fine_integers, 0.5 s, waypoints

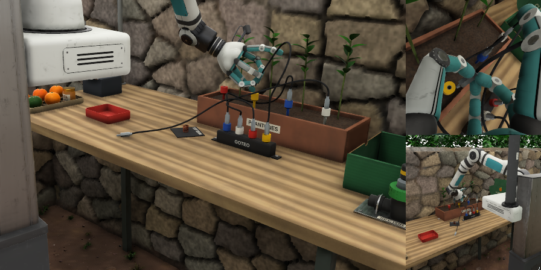R 753 57 193, 52 -70 -49, -84 -34 -42, 7, tips 0 -11 132, 89 -29 145, 6 8 131, -5 12 133, -90 -29 144. Base. Camera -331 -832 476, 65 69 -33, 73 -68 4
75278,5714,19327,19204,-16647,14518,688,0,-1102,13174,8867,-2870,14484,640,766,13132,-483,1241,13274,-8973,-2922,14447,0,0,0

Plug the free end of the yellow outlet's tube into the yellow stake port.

75931,6085,18079,19317,-16524,14555,0,0,-102,12374,8824,-2867,14530,40,66,12532,-83,141,12474,-8934,-2914,14464,-1,3,0
